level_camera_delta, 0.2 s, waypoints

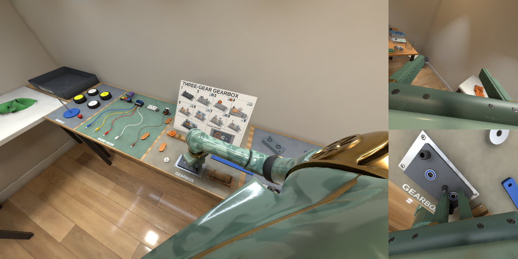R 8 608 302, 0 100 0, 81 1 59, 18. L -637 31 -252, -97 7 -22, -23 -29 93, 110. Base. Head -31 48. Camera 640, 0 75 66, 100 0 0

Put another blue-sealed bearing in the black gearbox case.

R501501499500500500513 L500500501 B500500500 E501500
